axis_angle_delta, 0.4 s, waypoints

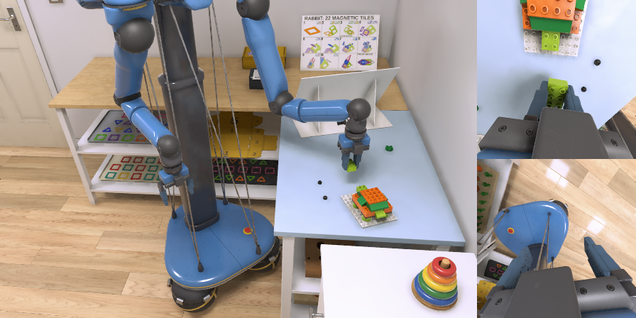R 180 -212 774, 0 0 -100, 0 -100 0, 94. L 504 319 867, -1 1 -100, -42 -91 0, 30. Base. Camera 1236 -593 1756, -68 42 -60, 56 83 -5

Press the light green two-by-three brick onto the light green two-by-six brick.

right position: 0.0 0.0 0.0
left position: 6.5 -0.6 0.5; rotation: -0.06 -0.05 1.00 5.4; gripper: 0.0
base: 0.0 0.0 0.0
